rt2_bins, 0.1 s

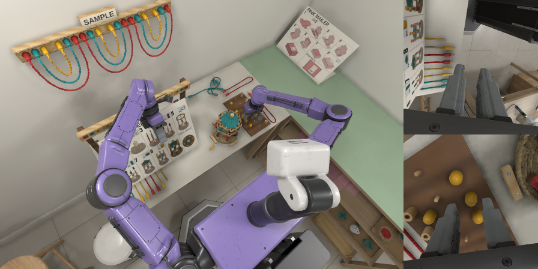R 421 -450 66, 0 0 -100, 34 94 0, 31. L 470 68 312, -50 1 -87, -87 2 50, 19. Base. Camera 122 215 1096, 31 -33 -89, -59 -80 9

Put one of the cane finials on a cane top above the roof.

0 128 128 121 128 128 128 170 128 128 128 128 128 128 205 128 128 128
